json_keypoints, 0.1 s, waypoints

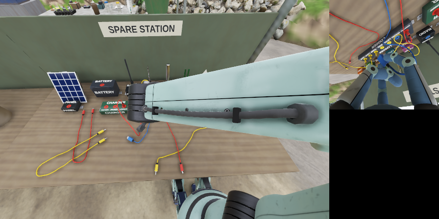R 346 214 190, 56 -10 -82, 79 39 48, 21, tips 0 28 102, 14 -1 144, -13 0 144. Base. Head -3 54. Camera 57 206 581, 58 -3 -81, -5 -100 0
{"arm": {"points": [278.7, 226.2, 289.3, 329.5, 205.7, 180.6, 361.7, 221.6, 200.4], "thumb": [0.0, 28.4, 102.3], "index": [13.7, -0.6, 144.0], "middle": [-13.3, -0.2, 143.5]}, "base": [0.0, 0.0, 0.000], "head": [-0.050, 0.949]}

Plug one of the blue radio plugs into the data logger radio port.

{"arm": {"points": [326.6, 255.3, 268.9, 397.7, 248.1, 171.6, 417.4, 253.1, 189.4], "thumb": [0.0, 28.4, 101.5], "index": [-7.2, -2.7, 132.6], "middle": [7.7, -2.2, 132.6]}, "base": [0.1, 0.0, 0.000], "head": [-0.052, 0.947]}
